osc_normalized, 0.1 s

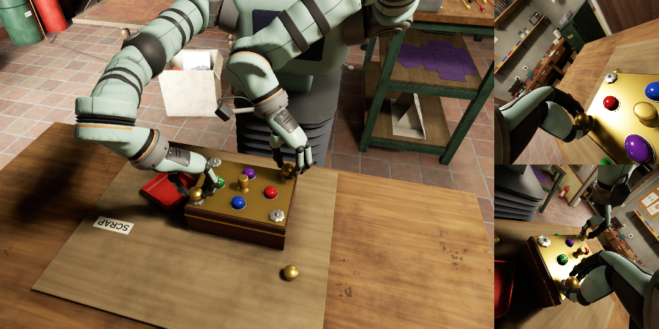R 606 -78 116, 0 0 -100, -38 93 0, 18, tips 13 25 104, 20 55 105, 5 55 105. L 506 73 117, 1 0 -100, -37 -93 -1, 18, tips 11 -24 104, 20 -54 105, 5 -54 104. Base. Camera 947 119 558, -68 -20 -70, -26 97 -2

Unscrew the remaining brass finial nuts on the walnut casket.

[0.000, 0.000, 0.000, 0.002, -0.004, -0.025, 0.91, 0.006, -0.038, 0.013, 0.000, 0.018, 0.006, 0.000, 0.031, 0.012, -0.007, -0.001, -0.001, 0.000, 0.000, -0.028, 0.92, -0.019, 0.050, 0.013, 0.000, -0.019, 0.006, 0.000, -0.012, 0.006, 0.000, 0.000, 0.000]
